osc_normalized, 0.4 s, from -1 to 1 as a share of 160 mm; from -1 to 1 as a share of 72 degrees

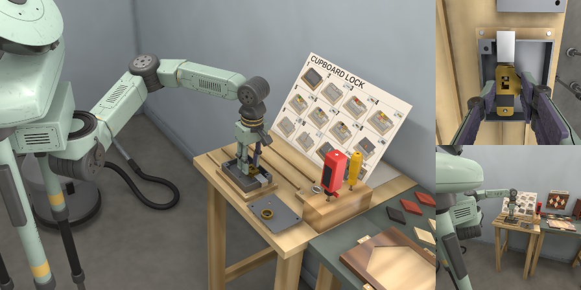R 703 79 63, 0 0 -100, -90 -43 0, 35. Base. Camera 464 -1026 932, 10 81 -58, 99 -12 0

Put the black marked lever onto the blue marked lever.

[0.000, 0.000, -0.035, 0.000, 0.000, 0.000, 0.59, 0.000, 0.000, 0.000]
